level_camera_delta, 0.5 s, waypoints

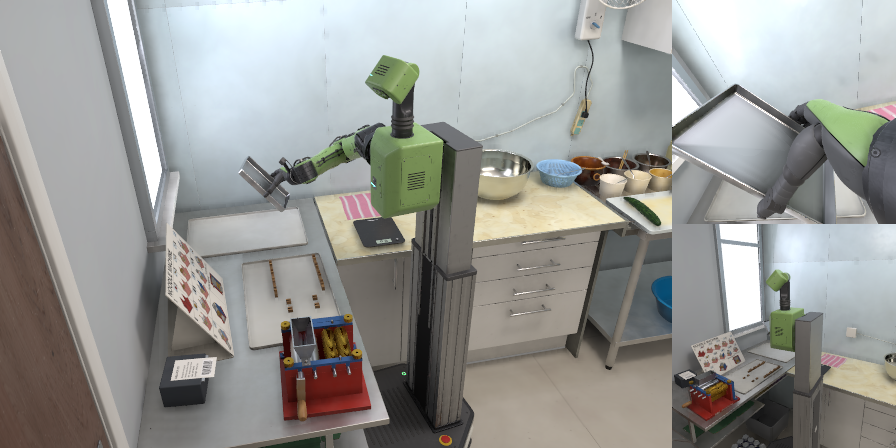R -281 867 1847, -77 63 7, 7 -3 100, 96, tips 16 -25 117, 22 114 119, 4 112 122, -12 112 119. Base. Camera 1973, -2 49 87, 100 3 0

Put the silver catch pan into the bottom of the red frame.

R501447500499499500500t495509503i499479506m501487502r501489503 B500500500
